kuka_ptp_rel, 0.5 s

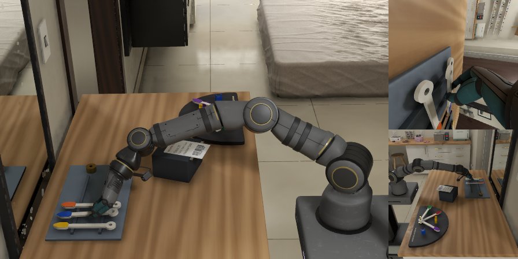R joints 23 59 41 57 17 38 -127, 715 72 874, 71 0 -71, 0 100 0, 0, tips 13 30 104, 14 50 105, 5 37 57. Torso joints 431. Base. Camera 402 1337 1852, 3 -86 -50, -100 -2 -3

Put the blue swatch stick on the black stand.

PTP_REL {A1 -0.35, A2 -0.48, A3 -0.27, A4 -1.01, A5 -0.23, A6 1.06, A7 0.93}
GRIP(0.0)
SET_middle({middle_x 0.1, middle_y 0.2, middle_z -4.0})
